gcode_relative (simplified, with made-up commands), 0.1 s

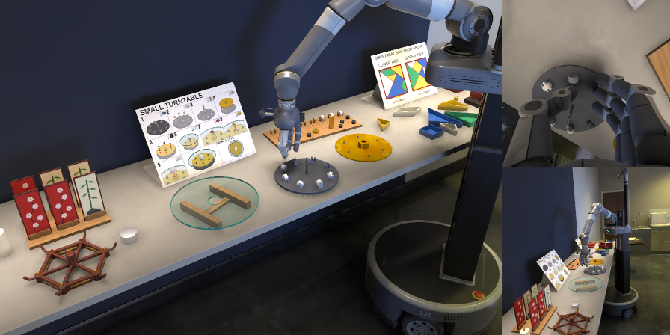R 599 343 92, 0 0 -100, 10 -99 0, 31, tips 0 -28 176, 30 23 177, 0 27 178, -30 24 177. Base. Camera 78 1804 972, 35 -77 -53, -92 -40 -4

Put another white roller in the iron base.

G91 G1 X-0.4 Y-28.4 Z3.0 A0.0 B0.1 C3.0 S30.7
